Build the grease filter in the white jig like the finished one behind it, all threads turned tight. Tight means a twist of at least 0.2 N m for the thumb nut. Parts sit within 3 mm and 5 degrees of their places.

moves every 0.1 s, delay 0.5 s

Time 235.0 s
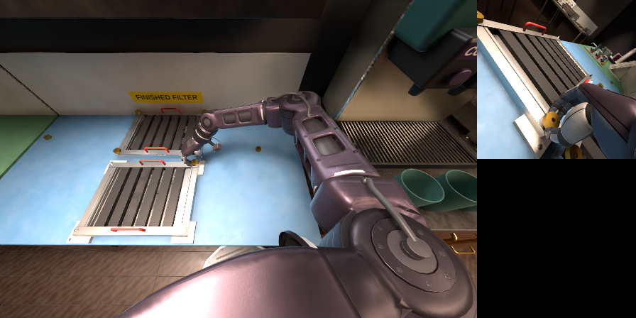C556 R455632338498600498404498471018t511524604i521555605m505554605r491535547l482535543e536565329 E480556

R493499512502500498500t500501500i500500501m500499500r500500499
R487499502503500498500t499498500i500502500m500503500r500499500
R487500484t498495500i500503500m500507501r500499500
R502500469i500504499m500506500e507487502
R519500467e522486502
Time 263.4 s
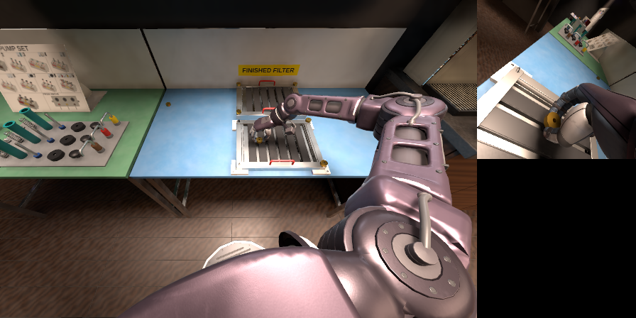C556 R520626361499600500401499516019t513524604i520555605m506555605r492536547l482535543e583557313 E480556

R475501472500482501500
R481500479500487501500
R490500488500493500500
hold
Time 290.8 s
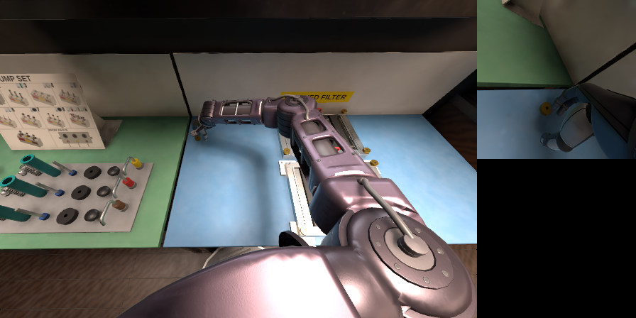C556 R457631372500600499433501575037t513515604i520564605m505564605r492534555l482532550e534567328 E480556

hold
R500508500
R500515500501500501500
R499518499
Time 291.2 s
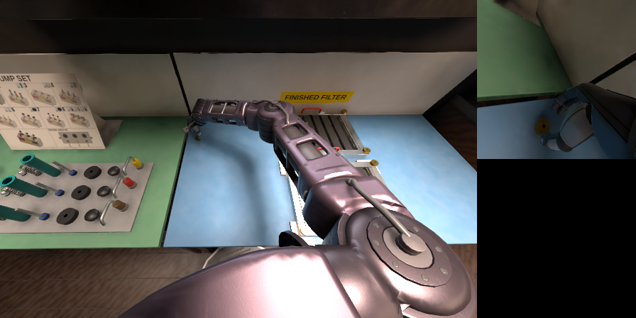C556 R451633377500600499434501576037t513515604i520564605m505564605r492534555l482532550e522570327 E480556

R499516499
R499510499
hold
hold
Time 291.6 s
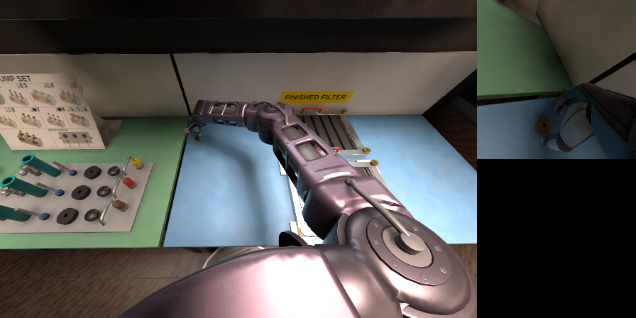C556 R451635377500600500435500576037t513515604i520564605m505564605r492534555l482532550e522571326 E480556

hold
hold
hold
R500499498
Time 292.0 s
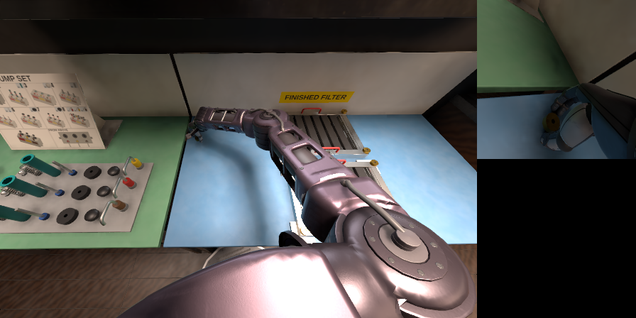C556 R451641377499600500434499576037t513515604i520564605m505564605r492534555l482532550e520575325 E480556

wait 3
Rt500505500i500496500m500495500
hold
Ri500496500
Rt500504500i500496500m500495500
Rt500504500m500495500
Ri500496500
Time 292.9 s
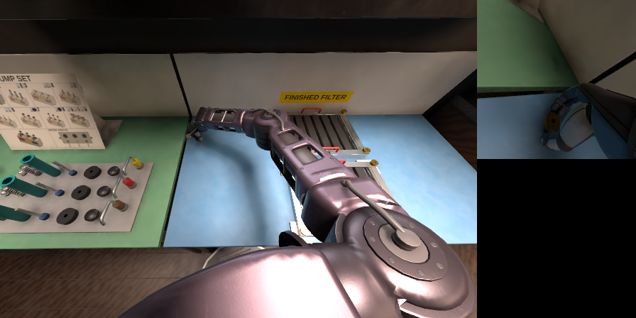C556 R451640377499600501435499576037t513515604i520564605m505564605r492534555l482532550e520575325 E480556

Rt500504500i500497500m500495500
Rt500499500i500496500m500498500
Rt500502499i499500500
Rt500509498i499498500m500497499r500500499l500501499
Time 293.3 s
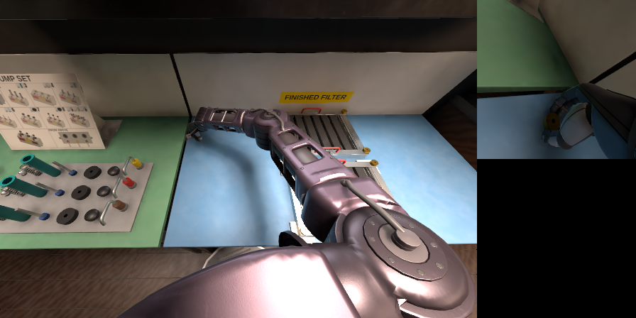C556 R451640377499600501435499576027t513520604i520559605m505559605r492534555l482532550e520575325 E480556

Rt501516496i499496499m500495498r500500497l501500498
Rt501517495i499494498m500493497
Rt501516495i499491497m500491496l501500498
Rr500500498l501500498
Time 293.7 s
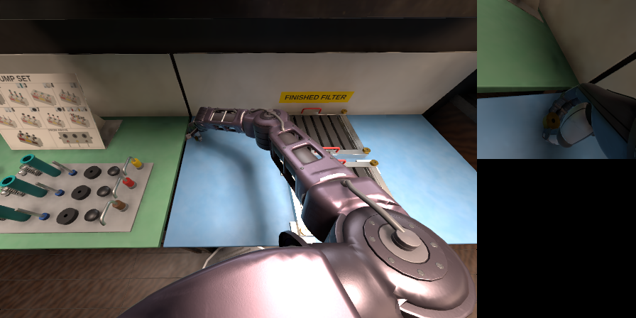C556 R451640377499600501435499576022t513521605i521555605m505554606r492534555l482532550e520575325 E480556

Rt501516495r500500498
Rr500500498l500500498
R500493499r500500498l500500498
R500483499r500500498e505489505
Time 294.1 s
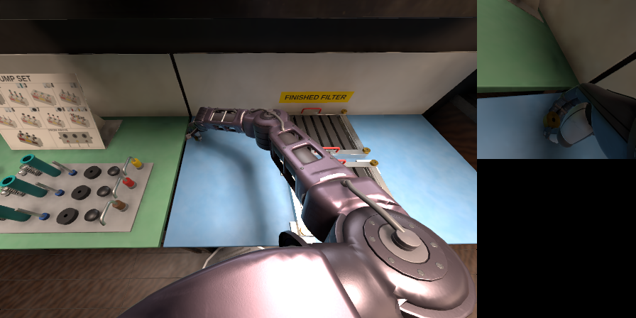C556 R451640377499600501434499576019t513524604i520556605m505554605r492534553l483533548e520575325 E480556

R502471498t502517495r500500498l500501498e511480508
R507461496500499500500
R520464491500497499500
R537477484500494500500r500501499l500501499
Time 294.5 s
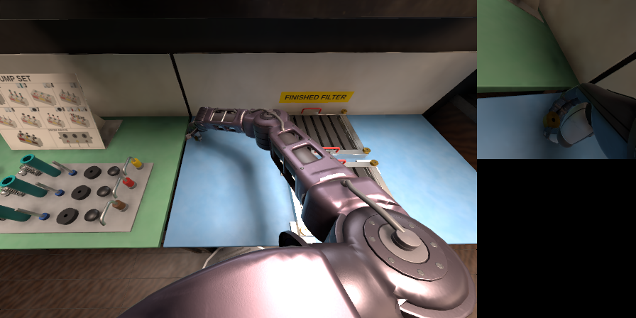C556 R451640377499600500434499576018t513524604i520556605m506554605r492534551l483533546e520575325 E480556

R550491480500492500500
R555497478499492500500
R555499477499492499500e558492491
R555500477499491499500r499501499l500501500e557492486
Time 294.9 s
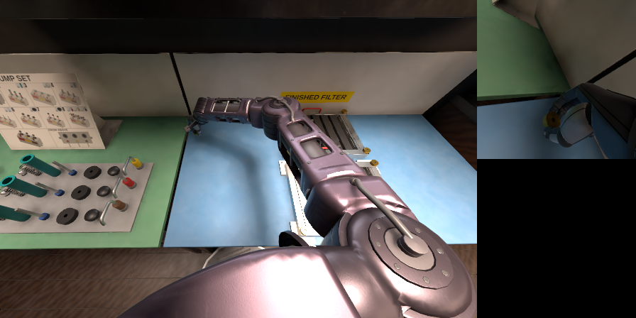C556 R453628376499600501434499575018t513524604i520556605m506554605r492534549l482534544e525568328 E480556

R555500477499491500500e555492482
R556501477499491500500e553492478
R556500477500491500500
R555500477500491500500
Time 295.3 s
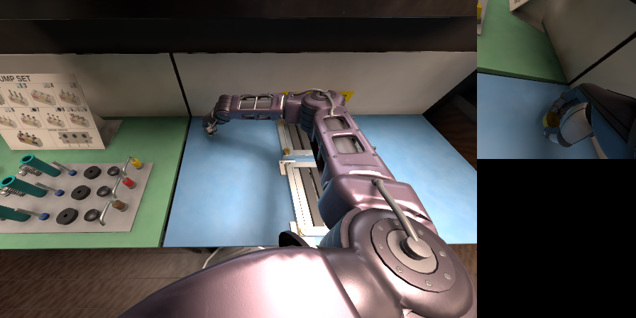C556 R473624369499600501427499568018t513524604i520556605m506554605r492535548l482534543e547563328 E480556

R556500477499491500500
R556501477499491499500
R555501478500492499500
R555501478500492500500
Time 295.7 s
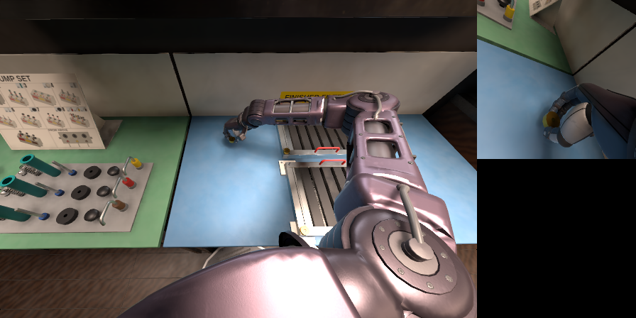C556 R495625360499600501419499559018t513524604i520556605m506554605r491536547l482535543e570560322 E480556

R555500478499491500500
R556500478499491500500
R551502480500492499500
R543506483500493499500
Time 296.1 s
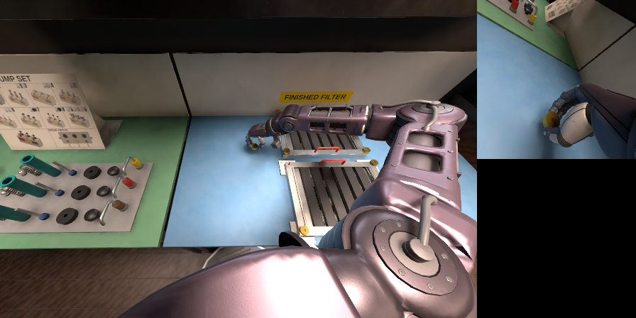C556 R518625351500600501412499548018t513524604i520556605m506554605r491536547l482535543e589557309 E480556

R529507489
R513504495500498500500
hold
hold
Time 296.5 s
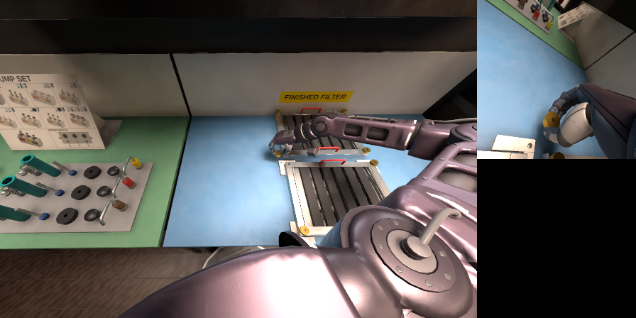C556 R540625343499600501407499538018t513524604i520556605m506554605r491536547l482535543e601555293 E480556

hold
hold
hold
R499500500
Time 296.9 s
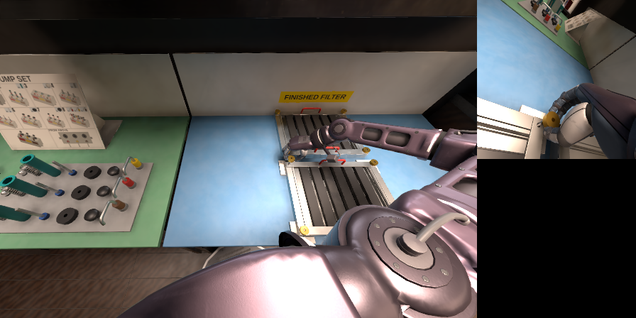C556 R550627339499600501406499533018t513524604i520556605m506554605r491536547l482535543e606553285 E480556

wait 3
R498503497
R498506495500500501500
R498508496
R499508498
R499507499
R499506499500501500500
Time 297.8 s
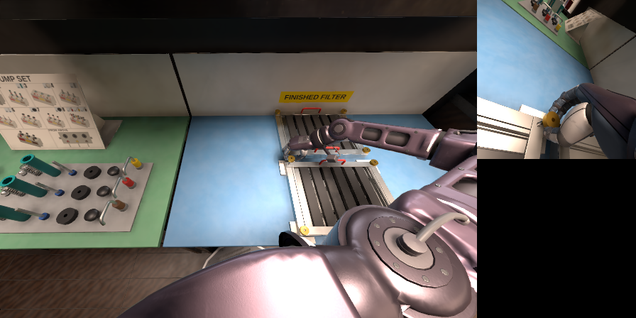C556 R550627339499600501406499533018t513524604i520556605m506554605r491536547l482535543e606553285 E480556

R499504499500505500500
R499501499500509500500
R499499499500512500500
R499500499500512500500
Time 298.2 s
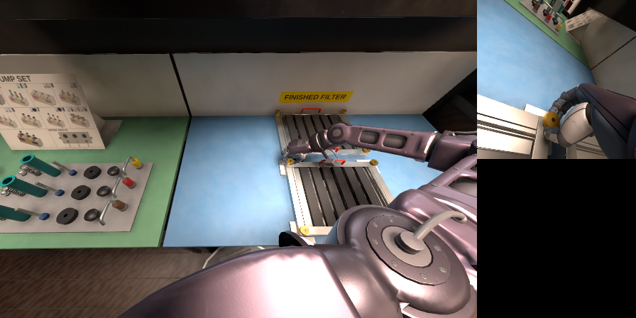C556 R550630338499600501406498533018t513524604i520556605m506554605r491536547l482535543e605554285 E480556

R499499499500508500500
hold
hold
hold
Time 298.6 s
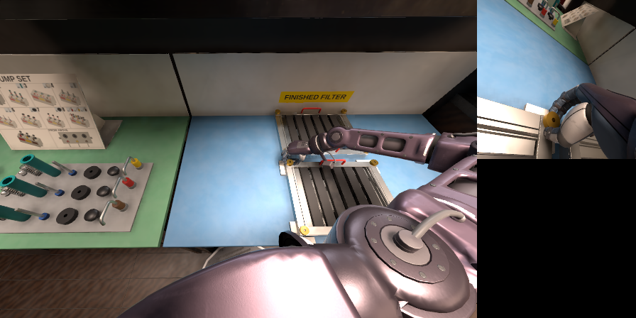C556 R550632338498600501409498541018t512524604i520556605m506554605r491536547l482535543e606554285 E480556

R502499508499500499500t501509498i499496499m499495498
R504499514499500498500t500499500i500499500m500499500
R493499511t499498500i500502500m500503500
R480500498t498496500i500503500m501507501
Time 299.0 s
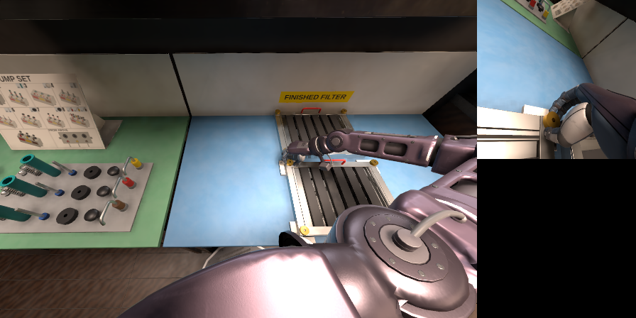C556 R550632338498600501413498549018t512524604i520556605m506554605r491536547l482535543e606554284 E480556

R480500477t500496500i500502500m500507501r500500501l500500501
R491499464i500501500
R510499478t510507500m500502500
R526500506r500500501
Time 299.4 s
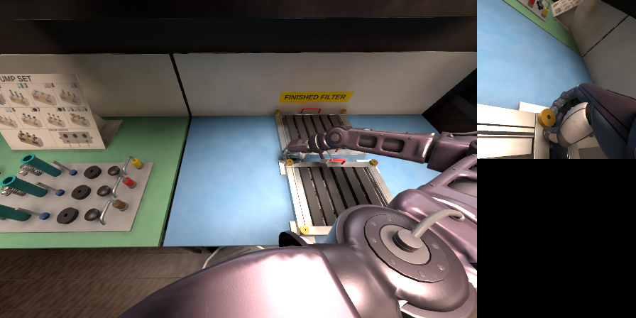C556 R551632342500600500413500549017t513524604i520556605m505552604r491536547l482535543e606554286 E480556

R523501531t501501500i500501500r500500501l501498503
R510501540m498494499r500500502
R489501521m499494499
R472500493i499497500m499499500r500500502
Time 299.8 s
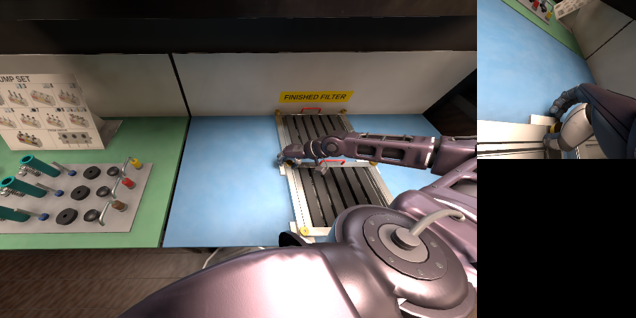C556 R546632333500600500413500549029t511517604i520558605m506559605r491536548l481535544e606554284 E480556

R474499467i499499500l500500501
R489498460r500500502l500500501
R510499477t510505500l500500501
R527500506t505504500i500501500r500500502l500500501
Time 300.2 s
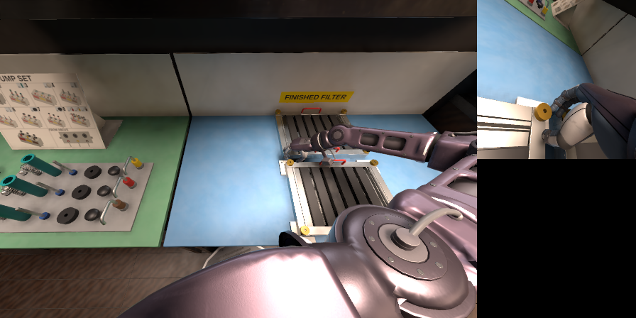C556 R553632344500600500413500549028t513519604i521560605m506560605r491535550l482534546e605554285 E480556

R523501532t501501500l500500501
R510501540l500500501
R489501521t499500500i499494500m500495499r500499501
R472499492m500499500l501500501
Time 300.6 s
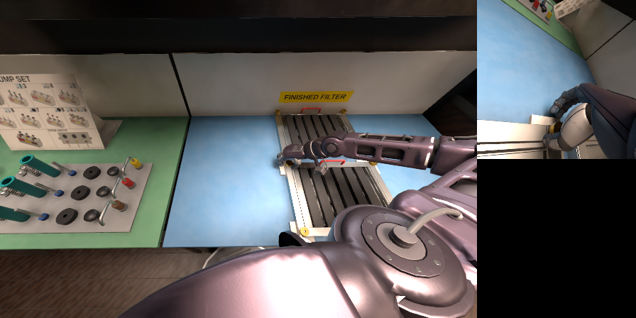C556 R546632333500600500413500549030t511517604i520559605m505559605r491535552l482533547e606554284 E480556

R475499467i500499500
R489498460r500500501
R510499477t510505501r500500501
R526499507t505504500
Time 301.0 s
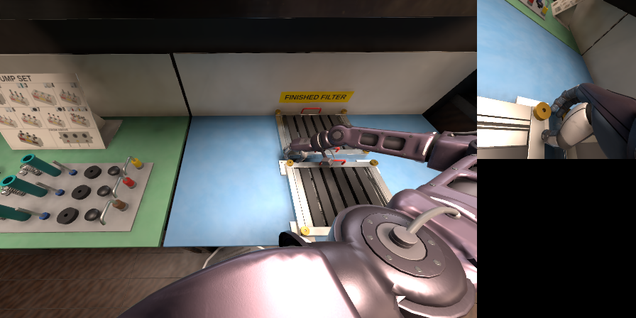C556 R553632344500600500413500549029t513519604i520561605m505560605r491535553l482533549e605554285 E480556

R523501532t501501500r500499501
R510501540
R489501521m500496499
R471500492
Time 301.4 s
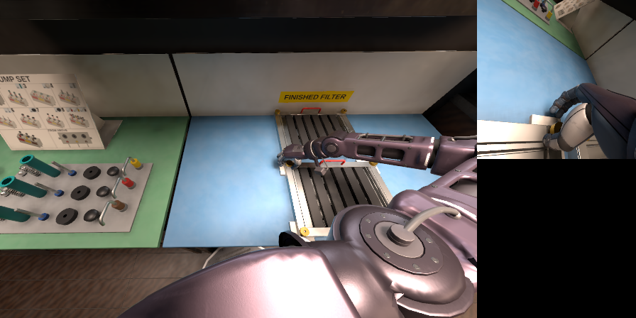C556 R546632333500600500413500549030t511517604i520559605m505560605r491534554l482533549e606554284 E480556

R475499467
R490498460
R510498477t510506500e508495481
R526499506
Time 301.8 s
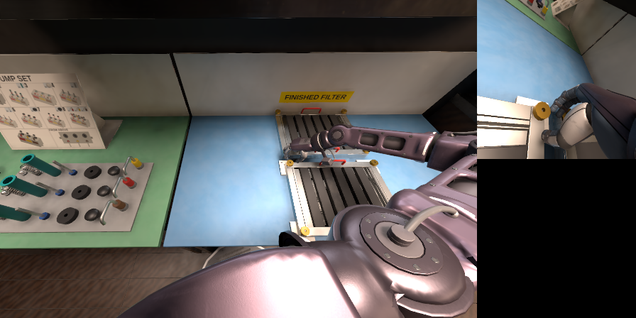C556 R553632344500600500413500549029t513519605i520560605m505560606r491534556l482533549e605554285 E480556

R523501532
R510502540
R489501521e491504519
R471499492t499499501e496500508
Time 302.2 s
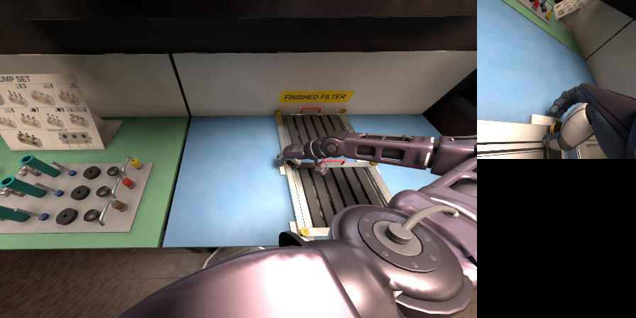C556 R546632333500600500413500549030t511517605i520559605m506559605r491534556l482533549e606554284 E480556

R474498468t499499500e504497492
R490499460e508496480
R511500477t512506500
R526499506
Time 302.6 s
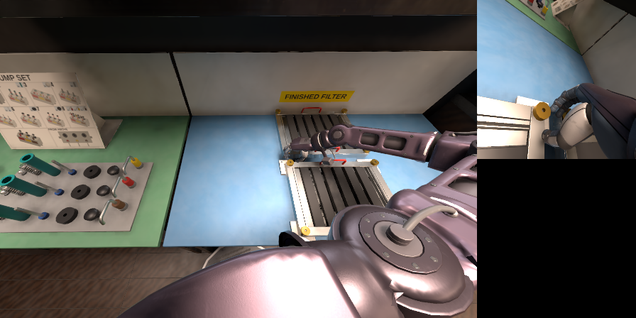C556 R553632343500600500413500549028t513519604i520560605m506560605r491534556l482533549e605554285 E480556

R523501531t502502500
R509501539t499500500
R489501521m499495499e492505520
R472500493m500499500e496501509
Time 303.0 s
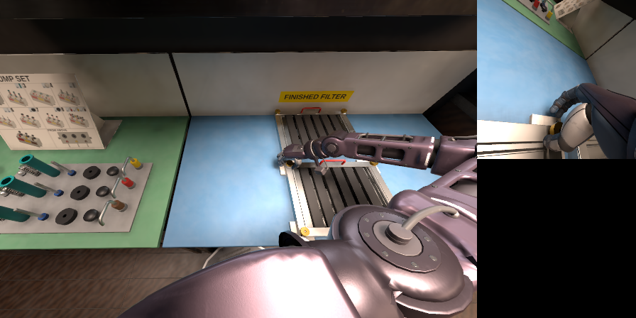C556 R546632333500600500413500549031t510516604i520559605m506559605r491534556l482533549e606553284 E480556

R474498468e504497492
R489498460m500501500e508496479
R510499477t511506501e509497479
R526499507
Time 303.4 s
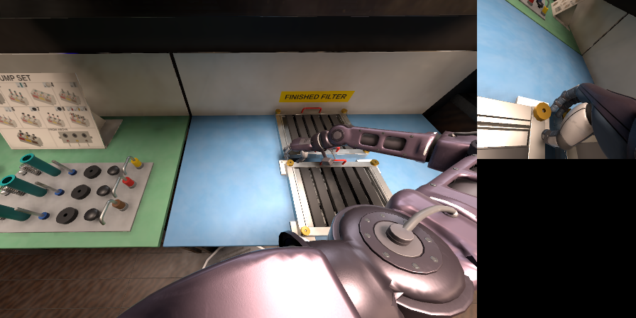C556 R553632343500600500413500549028t513519604i520560605m506560605r491534556l482533549e605554285 E480556

R524501532t501502500
R509501539m499494499e490503522
R488501520t499500500e492502521
R471500492m500499500e497500509
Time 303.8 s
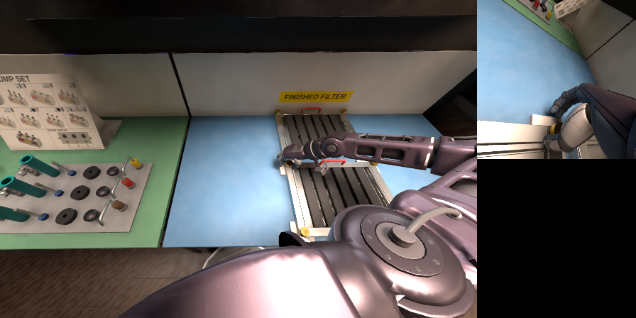C556 R546632332500600500413500549031t510516604i520559605m506559605r491534556l482533549e606553284 E480556

R475499468e504499491
R490498460e509497478
R511499477t512506501e508497479
R526499506e503498490
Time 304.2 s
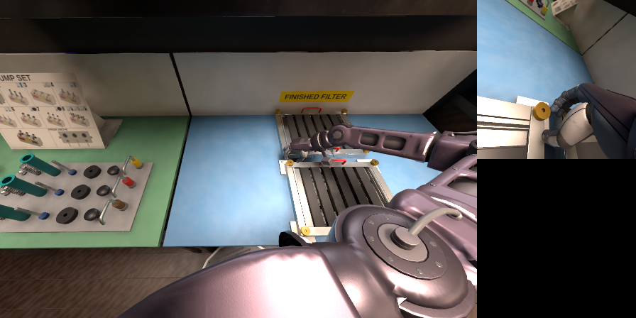C556 R553632343500600500413500549028t513519604i520560605m505560605r491534556l482533549e605554285 E480556

R523500531t502502500
R509501539
R488501521t499500500m499496499
R471500492t499499500
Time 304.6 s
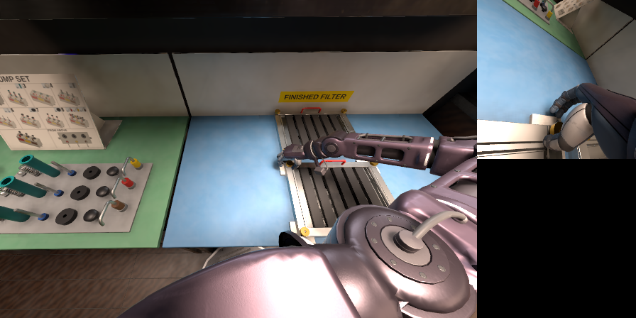C556 R546632333500600500413500549030t510517605i520559605m505559605r491534556l482533549e606554284 E480556

R475499468
R490498460
R510499476t512506500
R526499506
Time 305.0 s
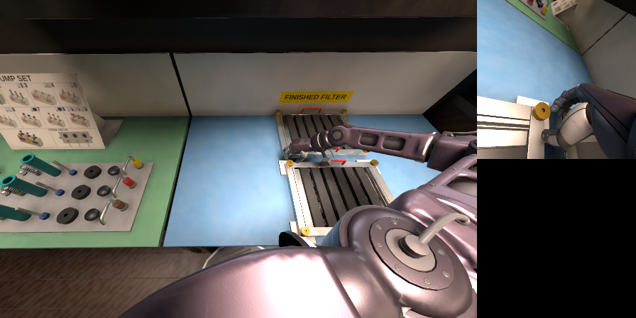C556 R553632344500600500413500549028t514520605i520560605m505560605r491534556l482533549e605554285 E480556

R523501531t501502500
R510501540m500495499
R488501521m500496499
R471500492m500499500
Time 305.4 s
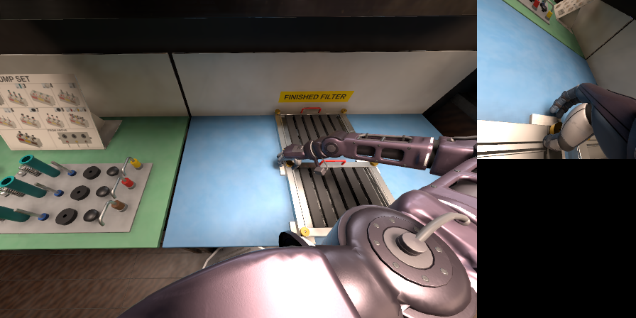C556 R546632333500600500413500549031t510516605i520559605m505559605r491534556l482533549e606554284 E480556

R475499468
R489498461
R502498481t512505500
R511499510t507506500
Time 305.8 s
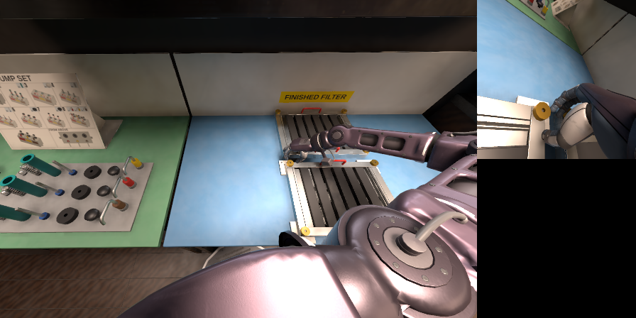C556 R553632343500600500413500549028t513519605i520560605m505560605r491534556l482533549e605554285 E480556

R510501519t502502500
Rt499500500
R501499502
hold
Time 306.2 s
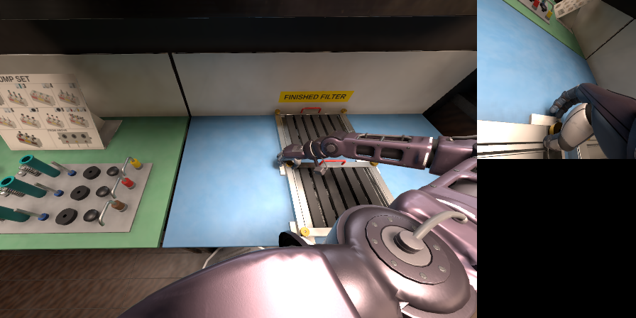C556 R546632333500600500413500549030t510517605i520559605m505559605r491534556l482533549e606554284 E480556

R499499499
R501500503t500504500i500498500m500498500
R507499509t501511498i499495499m500495498r500500498l500500499
R501499509500499500500t501505499i500498499m500497499r500500499l500499500
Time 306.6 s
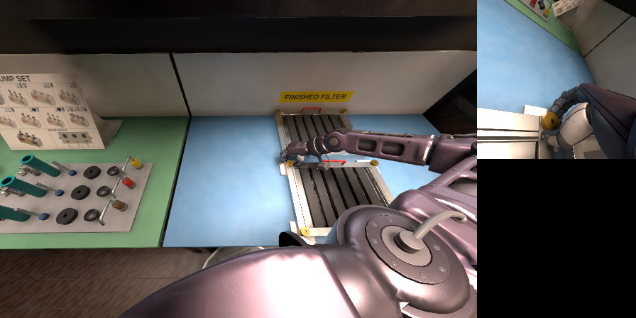C556 R549633338500600500413500549028t513519605i520559605m505559605r491534556l482533549e606554284 E480556

R485499501t500498500i500501500m500501500r500500501l500499501
R478500485r500500501
R485500466
R501500468t509504500
